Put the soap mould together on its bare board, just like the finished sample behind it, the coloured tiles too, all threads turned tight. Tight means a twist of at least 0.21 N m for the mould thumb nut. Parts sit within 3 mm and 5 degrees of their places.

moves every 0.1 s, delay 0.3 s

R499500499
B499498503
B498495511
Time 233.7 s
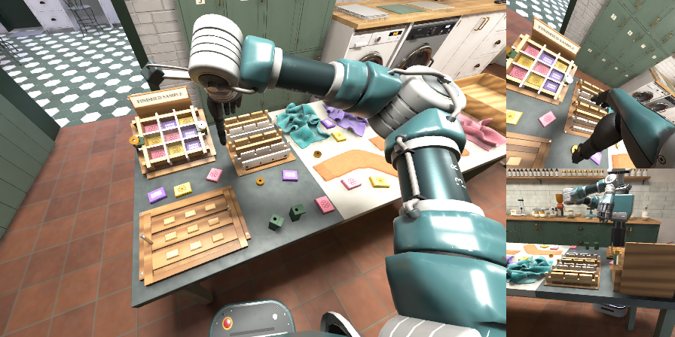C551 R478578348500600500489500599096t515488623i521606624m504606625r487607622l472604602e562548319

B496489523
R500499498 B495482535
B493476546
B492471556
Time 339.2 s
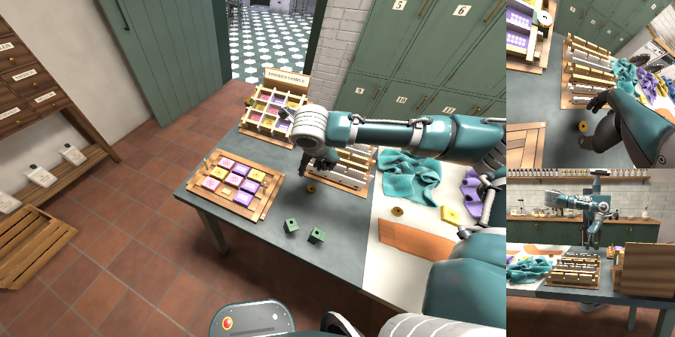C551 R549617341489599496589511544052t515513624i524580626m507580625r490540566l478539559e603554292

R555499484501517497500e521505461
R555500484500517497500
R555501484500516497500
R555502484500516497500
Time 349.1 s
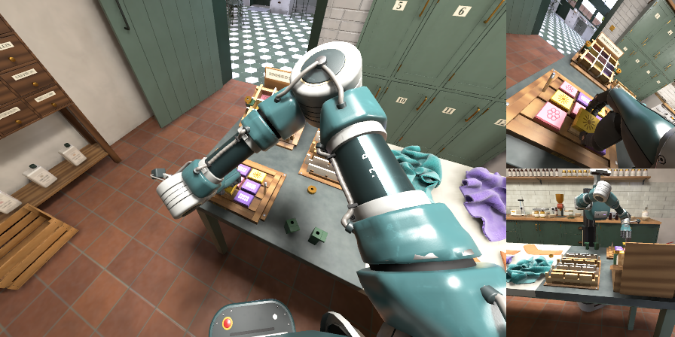C551 R474626334511597522544475586037t515520624i524572625m506572625r490540562l481536557e525542321

hold
R500500499500499500500
hold
hold
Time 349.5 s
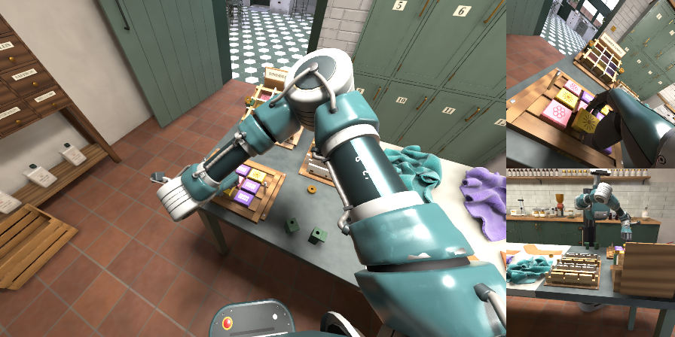C551 R474627334510597522544475586037t515520624i524572625m506572625r490540562l481536557e524544321

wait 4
R500500499
hold
hold
R499502498499500499500
R500505498499500498500
R500507498
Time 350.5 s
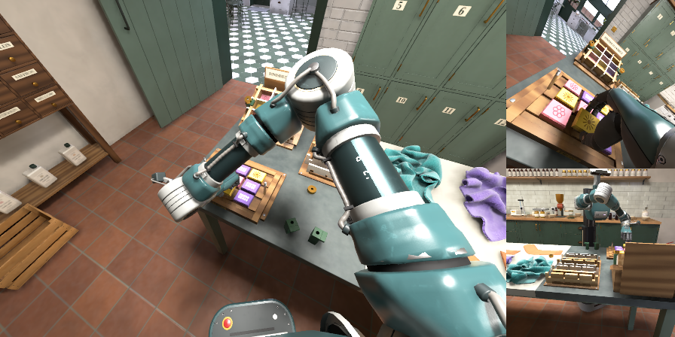C551 R474627334510597522543475587037t515520624i524572625m506572625r490540562l481536557e525544321

R500508499
R499508499
R499507499
R499505499
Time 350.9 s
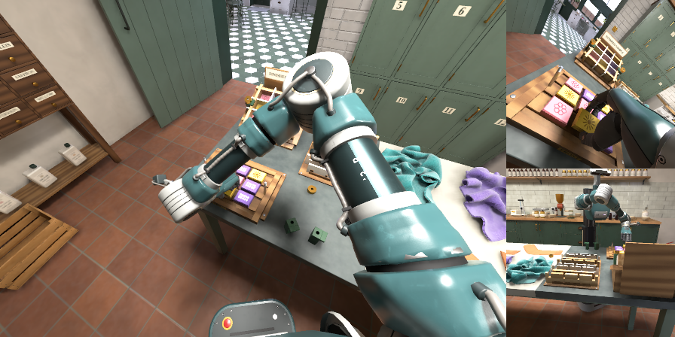C551 R474631333512597521543476587037t515520624i524572625m506572625r490540562l481536557e524545321

R500503499
hold
hold
Rt501515497i499492498m500494498l500499501
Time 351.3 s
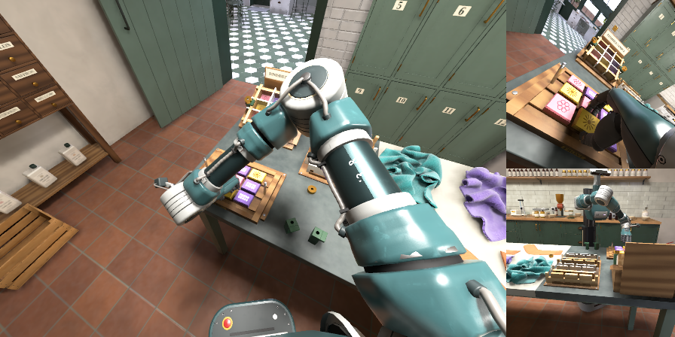C551 R474632333512597521543475587037t515520624i524572625m506572625r490540562l481536557e523547321

Rt500505500i500497500m500498500l500500501
R500499499t500499500i500501500m500501500l500501500
Rt500499500i500501500m500501500l500501500
R499499499t500498500i500502500m500502500
R499498499t500498500i500502500m500502500l501500500
R499492499t500495500i500506500m500506500r500500501l501500500
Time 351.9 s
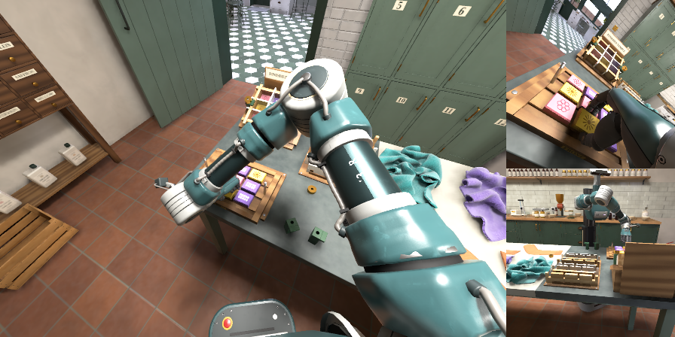C551 R474632333512597521543476587040t515518625i524573626m506573625r490540561l480536558e523547321

R500485499i500506500m500506500r500500502l500501501
R500483499l499502502
R499485499t500499500r500500502e504488499
R499492499r500500502l500501500e501492499
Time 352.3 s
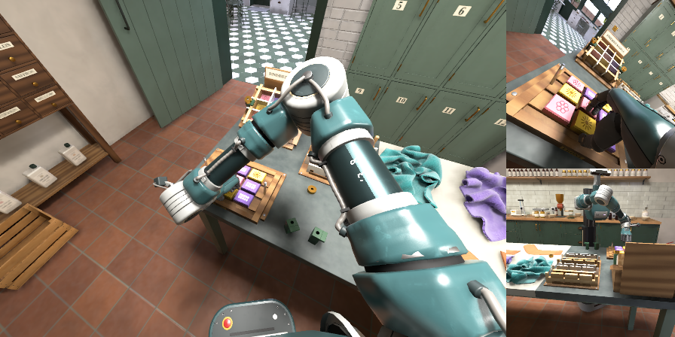C551 R474629333512597521543476587049t515514625i524578626m506578625r490540562l480536558e524545321

Rr500500502l500501501
Rr500500502
hold
hold
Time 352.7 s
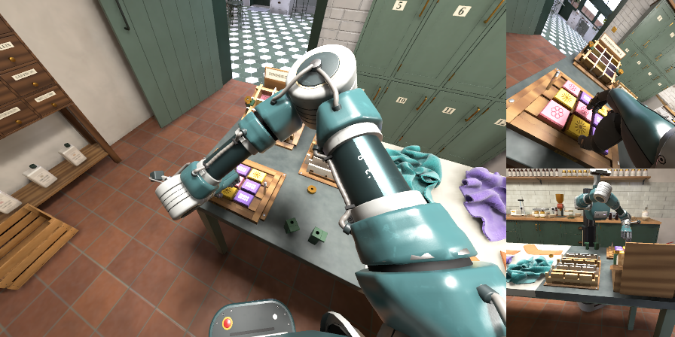C551 R474626333512597521543476587052t515513625i524580626m506580625r490540565l479538559e525542321

R509496504499500500500t500506500i500494500m500494500
R520493510498500501500t500511500i500489500m500489500
R535490518498500502500t500512500i500488500m500488500
R544490522497500502500t500512500i500494500m500490500e551483497
R551490523497500502500t500504500i500494500
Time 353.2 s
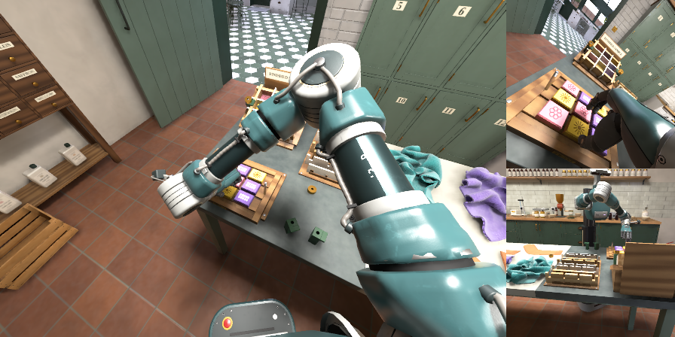C551 R479624336511597520543477587038t515520625i524573626m506573625r490540566l479539560e530541321

R552490521496500502500t500504500m500497500
R554491519496501502500t501504499i500495499m500497499l500500499
R554492519496501502500t500502500i500499500m500499500
R555494517497500501500e564504477
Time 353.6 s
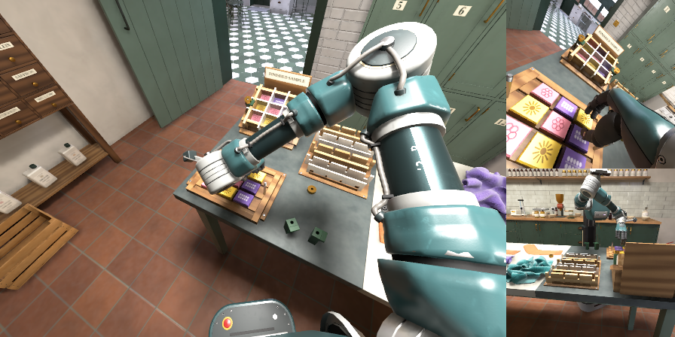C551 R497621344508598516543482588024t515527625i524566626m506566625r490540566l479539560e552535319

R555495514497500501500e566515473
R556496512497500502500e563520468
R556497511497500502500e557516464
R557499509497500502500e553519460
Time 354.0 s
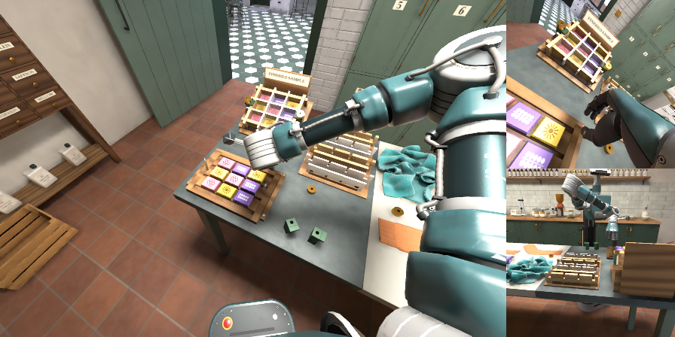C551 R519618352506599511544487589021t515529625i524565626m506565625r490540566l478539559e578536310

R557499506496500502500
R558501504496500502500
R556501503497500502500e537519456
R553504501497501502500e529519460
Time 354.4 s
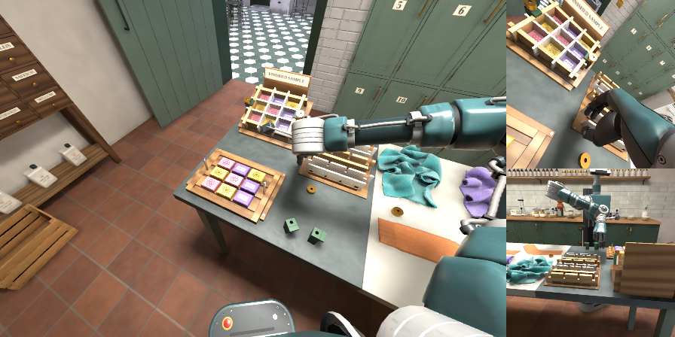C551 R542617356503600506544494589021t515529625i524565626m506565625r490540566l478539559e600543294

R547506499
R534507499498500501500
R521508498
R510507499
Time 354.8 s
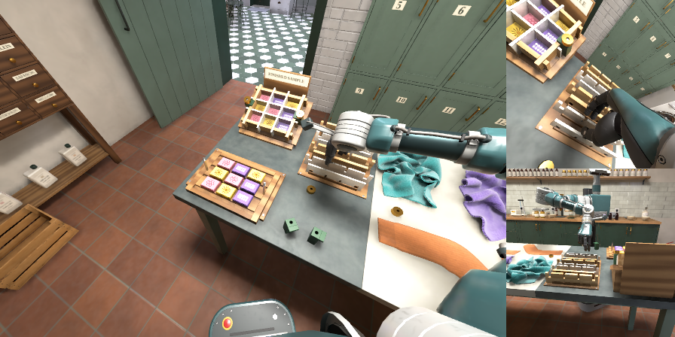C551 R566618357500600501545499589021t515529625i524565626m506565625r490540566l478539559e612549278

hold
R500500499
hold
hold
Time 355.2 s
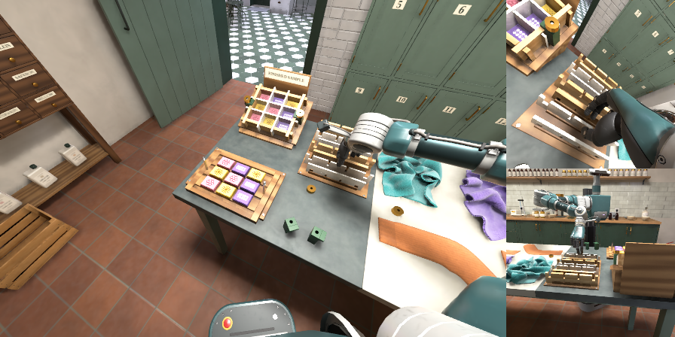C551 R570621357500600500545500590021t515529625i524565626m506565625r490540566l478539559e614551275

R499500499
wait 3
R500503500
R501508501
R501512501
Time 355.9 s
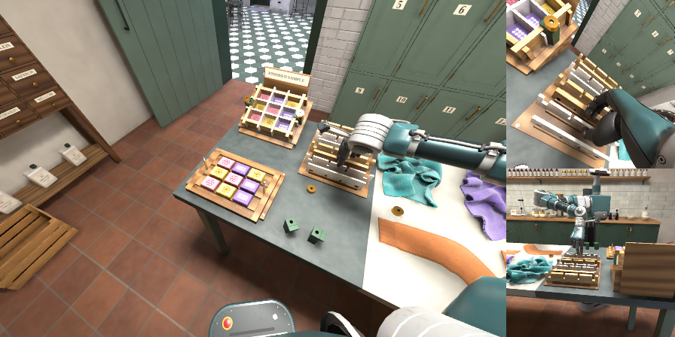C551 R570621357500600500545500590021t515529625i524565626m506565625r490540566l478539559e614551274

R500514500
R500511499
R499507498
hold
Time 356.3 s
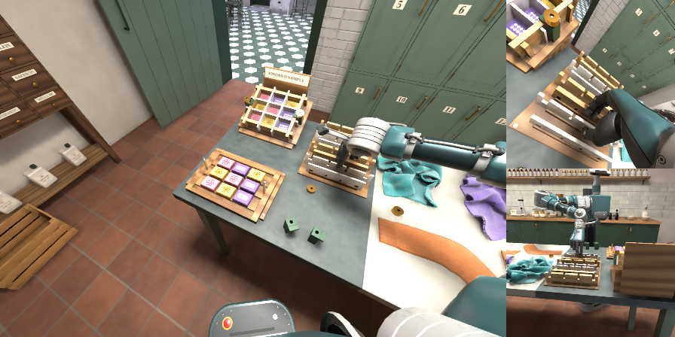C551 R571626358500600500545500590021t515529625i524565626m506565625r490540566l478539559e613552276

R499501499m500501500
hold
Rm500502501
hold
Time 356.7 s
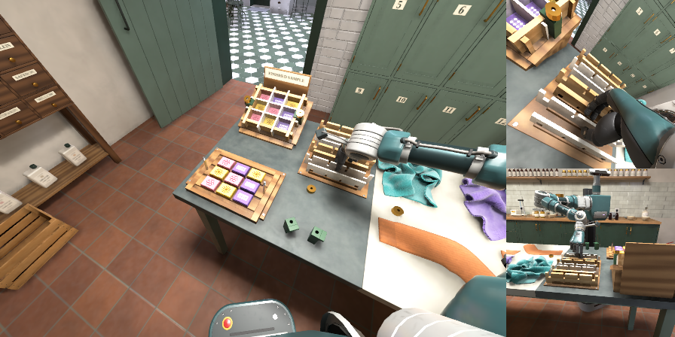C551 R571627358500600500545500589020t515529625i524565626m506563625r490540566l478539559e613553276

R499501499t500507500i500494500m500497501
R499502499
Rt500507499i500493499m500496500
Rt500507499i500493499m500495500
Ri500494500
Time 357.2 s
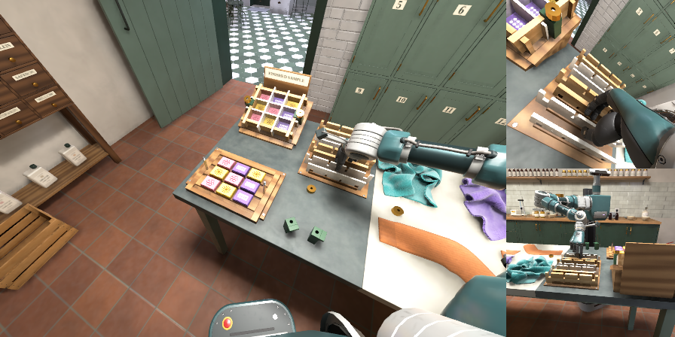C551 R571628358500600501545499589015t515531625i524562626m506562625r490540566l478539559e613553276

R499501498t500504500m500496500
Rt500501500i499500500m500501500
Rt501506498i499498498m500499499r500500499
Rt501512496i498495498m500496498r500500497l501500498
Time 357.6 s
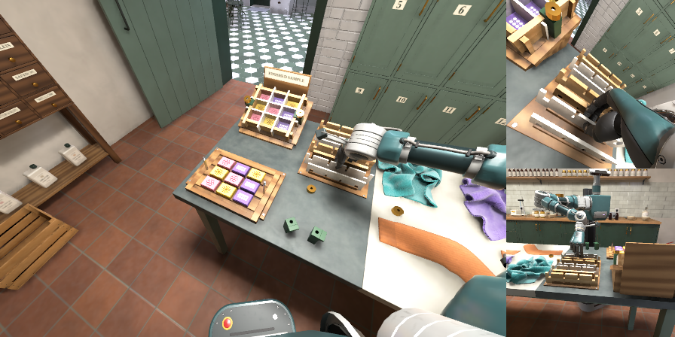C551 R571628358500600501545499589003t515537625i524556626m506556625r490540566l478539559e613553276

Rt502514494i498493497m500495497
Rr500500497l501501497
Ri499492497m500494497r500500497
Rm500494498l501500497
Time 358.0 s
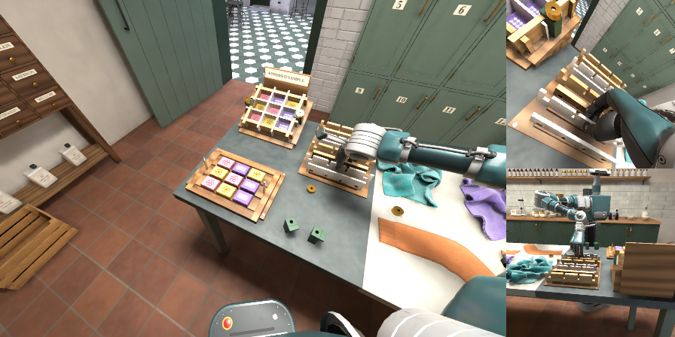C551 R571628358500600501545499590002t515539624i524556625m506556625r490540564l479539558e613553276

Rt501513496r500500497l500500498
hold
Rr499500497l500500498
hold
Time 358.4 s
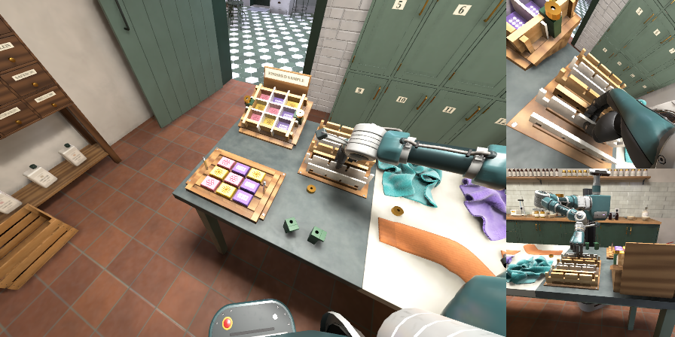C551 R571628358500600501545499589001t515539624i524555625m507555624r491540561l479539555e613553276

Ri498493498r500501498l500501498
hold
hold
Rm499496498r500501499l501500502
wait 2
Rm500496499l501499501
Rl501499501
Rm500497499
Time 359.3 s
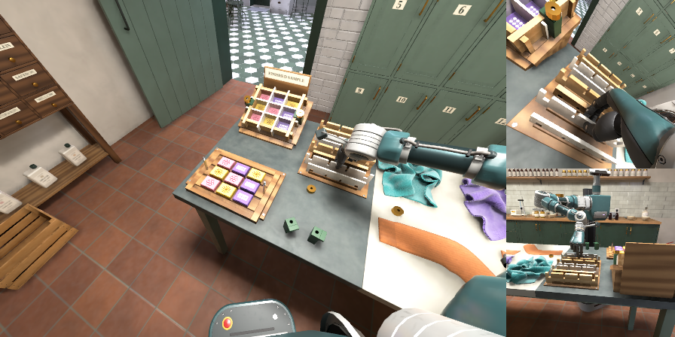C551 R571628358500600501545499589001t515539624i524555626m506556625r491542557l479540554e613553276

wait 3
R499490499
R498478499
R493466499l500499501e502490495
R486462497
R471466497
R457474497m500495498l500499501
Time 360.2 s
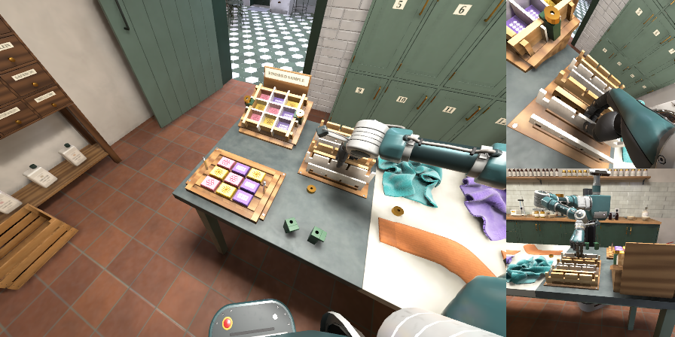C551 R570621358500600500545500589001t514539624i524555626m506557625r491542557l479539554e614551275

R447482497
R443486496m500496498l501499501e474482536
R442489494
R443489495
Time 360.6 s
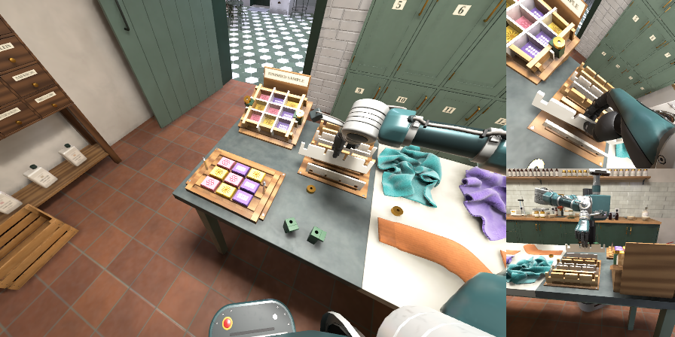C551 R558610357500600501545500590001t514539624i524555626m507557625r491542557l479538555e609546283

R443492495
R442493495e459488535
R442494495e456488533
R442494495e452491531
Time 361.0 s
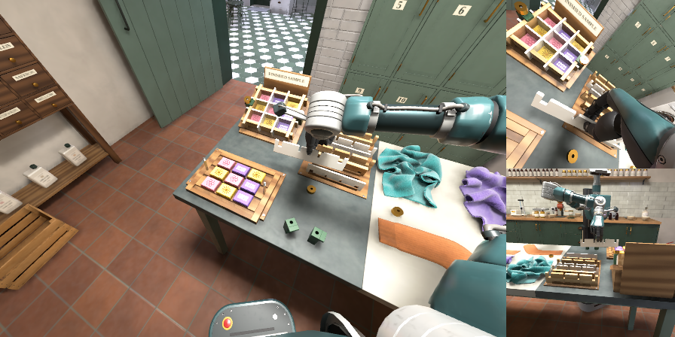C551 R535606355500600500545500590001t514539624i524555626m507557625r491542557l479537556e595540298

R442496495e451494528
R442497495e449496525
R442499495501500500500e448498522
R444501495e449500518
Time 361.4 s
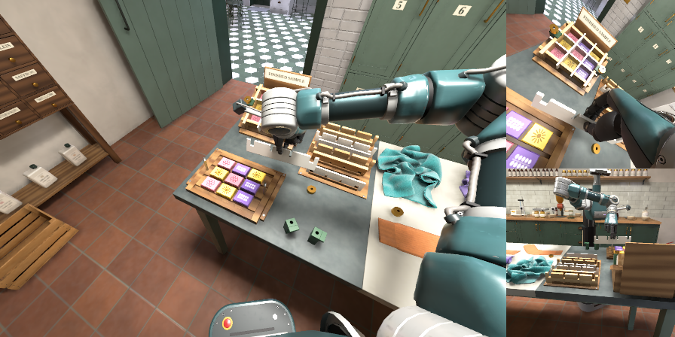C551 R512605353500600500545500589001t514539624i524555626m507557625r491542557l479537556e576536311

R455506496
R468512497
R483523498
R492531498
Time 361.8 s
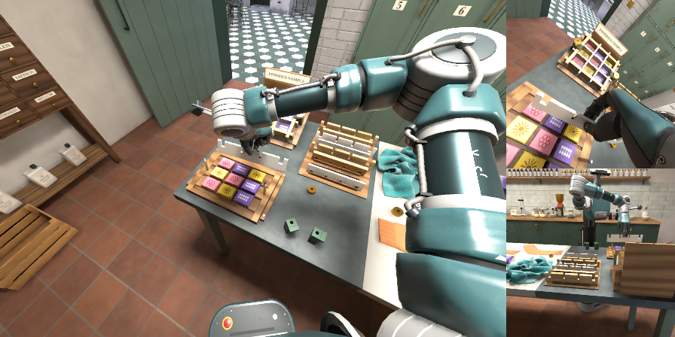C551 R489605351500600500545500589001t514539624i524555626m507557625r491542557l479537556e556536318

R498530499
R499522499
R500512499
R499505499
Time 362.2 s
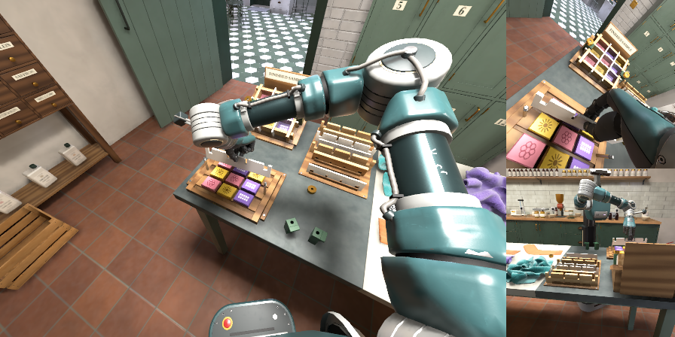C551 R483615350500600500545500589001t514539624i524555626m507557625r491542557l479537556e551543321

R499501499
hold
hold
hold
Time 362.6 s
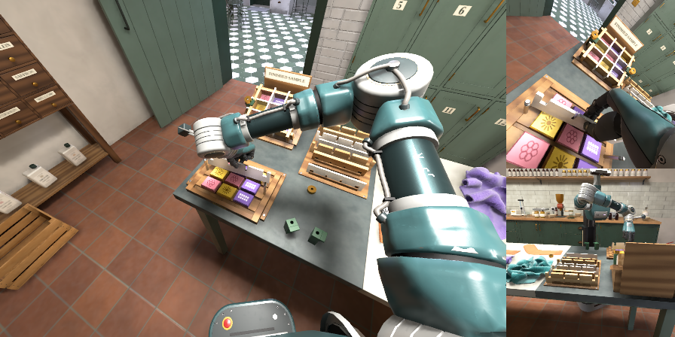C551 R483620351500600500545500589001t514539624i524555626m507557625r491542557l479537556e551545321

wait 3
R498499498503503498500
R498498498506505496500e485495501
R497497497508506495500
R497497498508506496500
R498498498505504497500
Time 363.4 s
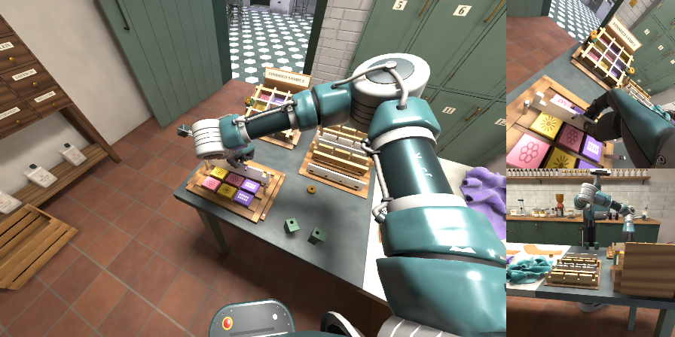C551 R482619350502600504548496588001t514540624i524555626m507557625r491542557l479537556e548544322

R499500499
hold
hold
hold
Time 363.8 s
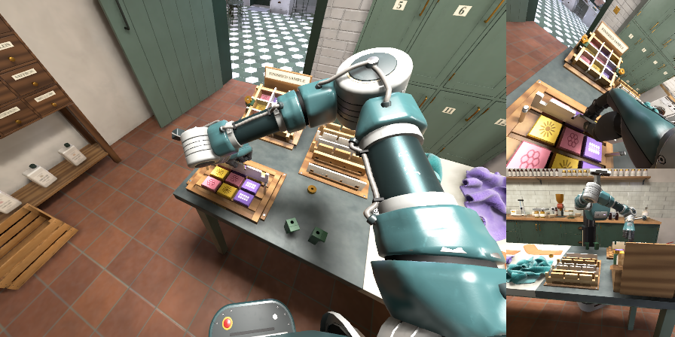C551 R482619350506599511552487584001t514540624i524555626m507557625r491542557l479537556e543543322

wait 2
R499502499500501500500
R500504499
R500506499
R500507499
R499508498
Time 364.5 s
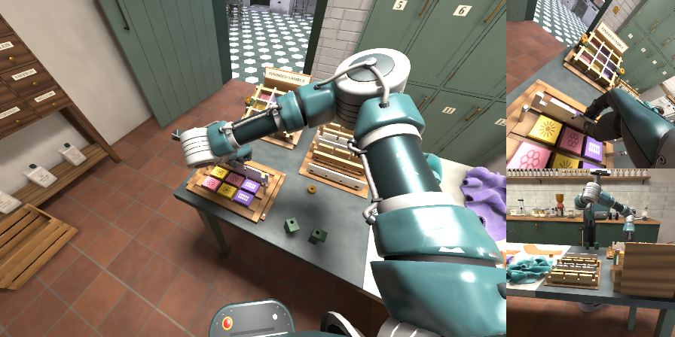C551 R482620350507599510553488584001t514540624i524555626m507557625r491542557l479537556e543544322

R499508498
R499508499
R499508499
R499507499
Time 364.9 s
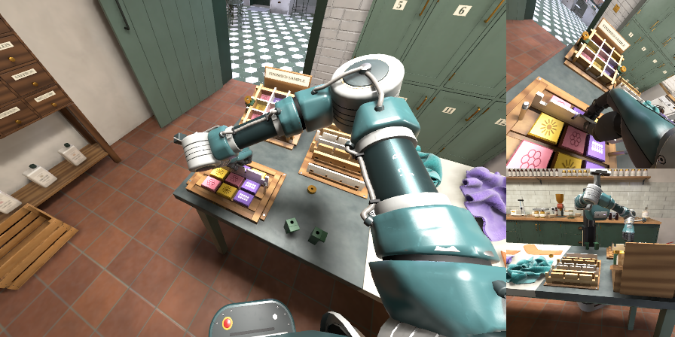C551 R482623350507599510553488584001t514540624i524555626m507557625r491542557l479537556e542546322

R499506499
hold
R499502499
hold
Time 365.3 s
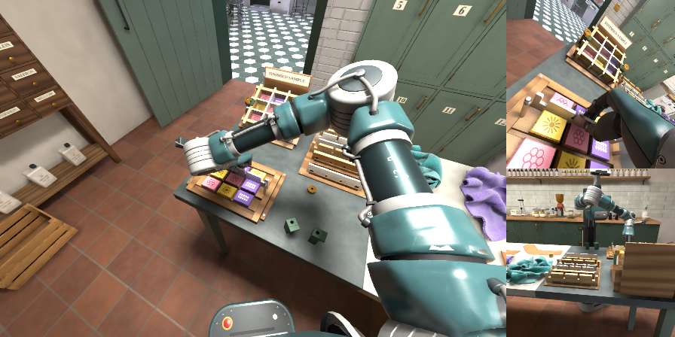C551 R482626350507599510553488584001t514540624i524555626m507557625r491542557l479537556e542548323

hold
R500500499t501509497i499495498m500497499l500499501
R500499499t500503499i500498499m500499499l500500501
Rt500499500i500501500m500501500l500501500
R499499499t500499500i500501500m500501500l500501499
Rt500498500i500502500m500502500
R499497499t500498500i500503500m500503500
R500488499t500494500i500507500m500506500r500499502l501500501
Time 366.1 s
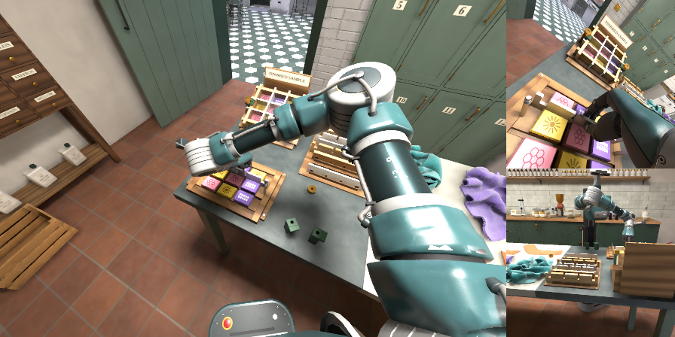C551 R482626350507599510553488584004t514538624i524556626m507558625r490542557l479538556e542549323

R502479500t501492500i500508500m500506500e506486498
R509476503499500500500m500504500r500499506l500501503e513484497
R518479506499499501500i500503500r500499504e522484495
R533485511499499501500m499500500l500501502
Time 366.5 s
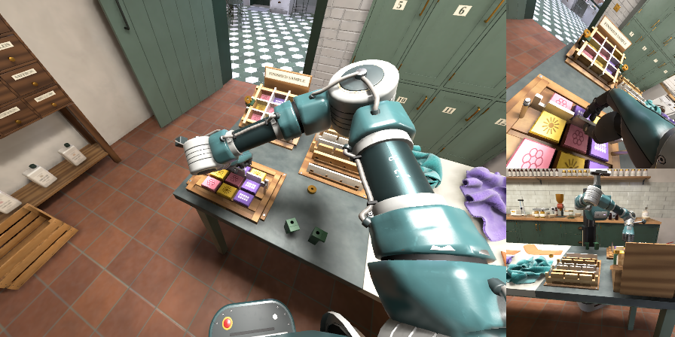C551 R483621351506599511553488584017t514531624i524563626m507564625r491541558l479537557e543546322

R545490516499499501500r499500502
R552494518498499501500l500501501
R553495518498499501500r500500502e551496483
R553496518498498501500r500500502e549496480
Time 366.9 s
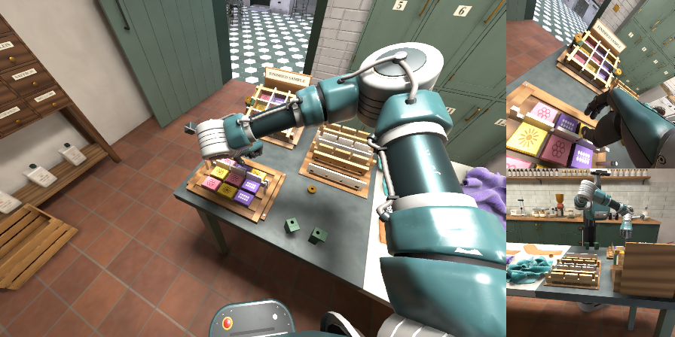C551 R495616355505599509552489585021t515529624i524565626m506565625r490540562l479538559e557541320

R553497518r500500502e545500479
R554498519499499500500r500500502e544502477
R554499519499499501500e540503476
R553500519499498501500e536505476
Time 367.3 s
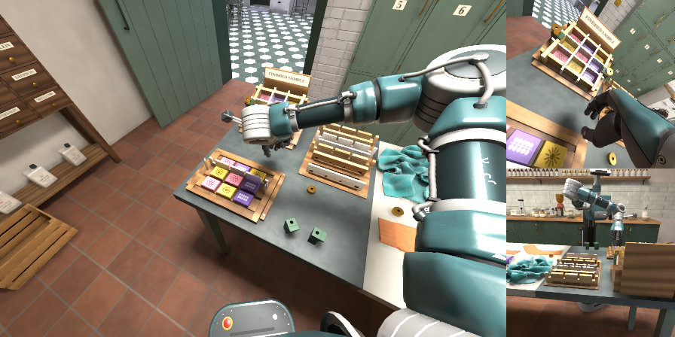C551 R516614363504600507550493586021t515529624i524565626m506565625r490540565l478539560e576540312

R553501519499498501500e533506476
R554502519498499500500e529507477
R554502519498499501500e524506479
R553503519499499501500
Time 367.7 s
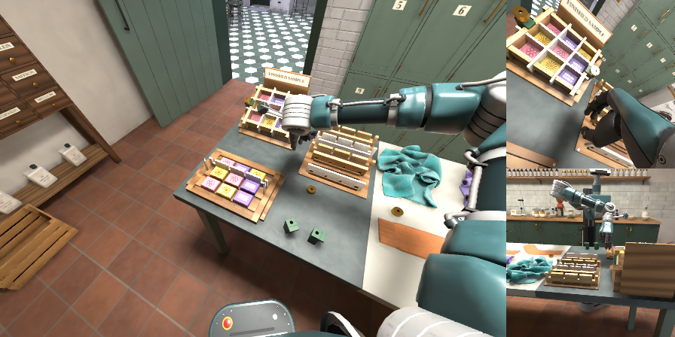C551 R541615373502600504548495588021t515529624i524565626m506565625r490540566l478539560e591542302

R553503519500498501500
R554505518499498500500
R553505518499499500500e510507490
R549506518499499501500e506505494
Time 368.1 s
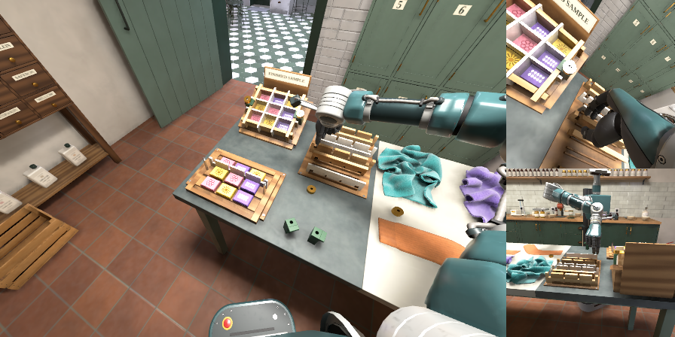C551 R563616381501600502546498589021t515529624i524565626m506565625r490540566l478539560e600544294

R543507516499499501500
R532509510
R519508506
R508506502
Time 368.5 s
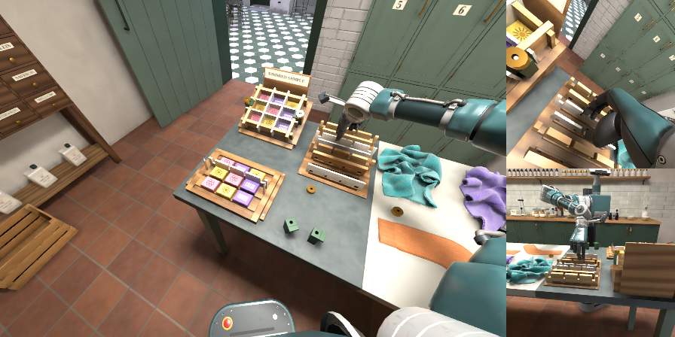C551 R581619387500600500545500589021t515529624i524565626m506565625r490540566l478539560e603547291

R503502501
hold
R499500499
hold
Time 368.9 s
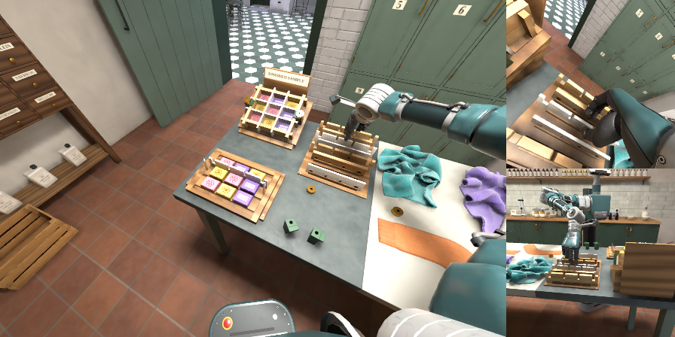C551 R586622390500600500545500589021t515529624i524565626m506565625r490540566l478539560e603549291

hold
hold
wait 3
R499498498
hold
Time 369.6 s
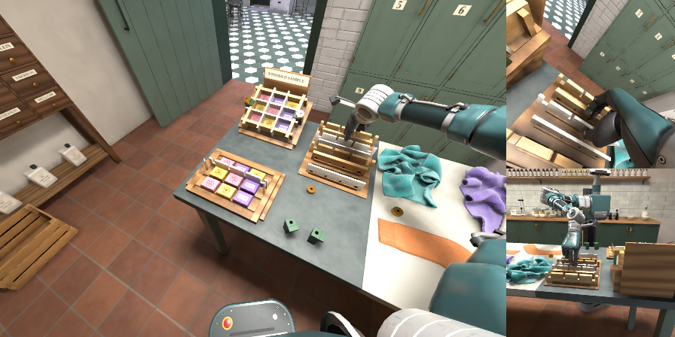C551 R586622390500600500545500589021t515529624i524565626m506565625r490540566l478539560e603549291

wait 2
R500503500500499500500
R501507501
R501512501
R500513500
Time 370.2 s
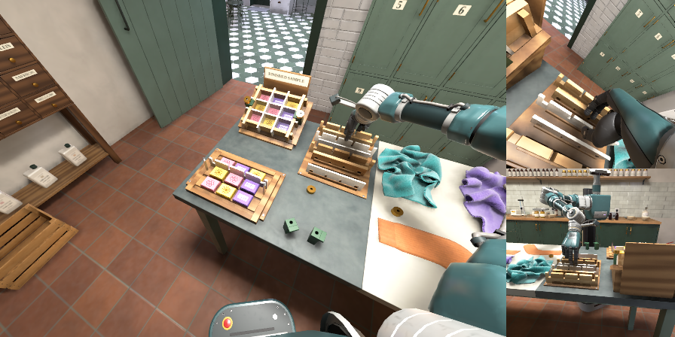C551 R586622389500600500545500589021t515529624i524565626m506565625r490540566l478539560e603549291

R499511499
R499506499
R500502499
hold
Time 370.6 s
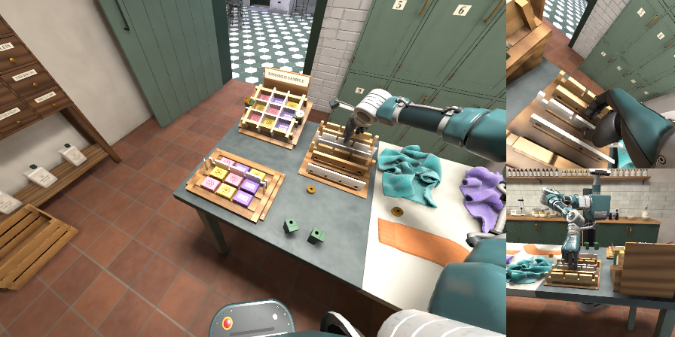C551 R587627390500600500544500590021t515529624i524565626m506565625r490540566l478539560e602551292

hold
R499501498t500504500i500494499m500496500
R499502498
Rm500496500
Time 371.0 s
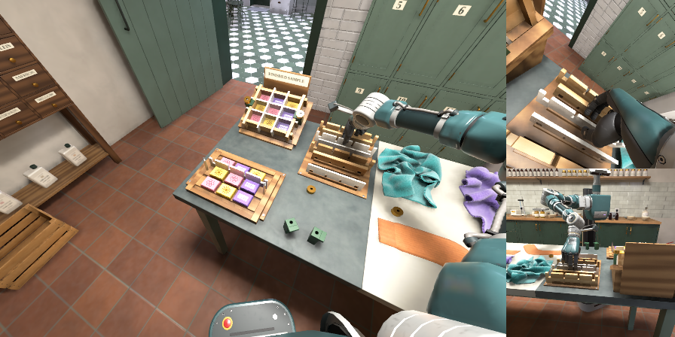C551 R587628390500600500544500590020t515529624i524565626m506564625r490540566l478539560e602552293

Rt500504500i500496500m500496500
Ri500497501m500496501
Rt500503500i500497500
Rt500504500i500495500m500496500
